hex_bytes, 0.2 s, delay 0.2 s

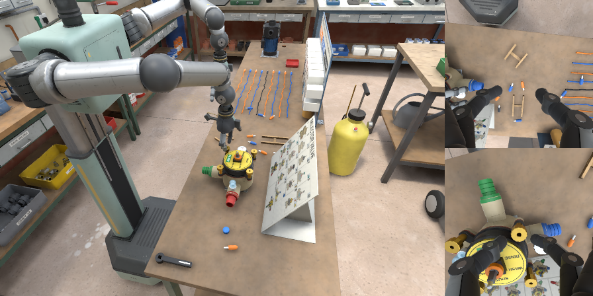R -13 685 817, 0 100 0, 37 0 93, 33, tips 0 -26 145, 23 103 129, 0 25 147, -23 102 129. L -29 572 1072, 1 100 0, 22 0 98, 48, tips 0 34 145, 23 -102 129, 0 -32 147, -23 -103 129. Base. Camera 857, -3 65 76, 100 5 0

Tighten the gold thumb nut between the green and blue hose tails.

7FB80381F800800800C9C8007F281780081A7F38008448228008277E68008008008008008009FC800800800800800800800800800800800800800800800
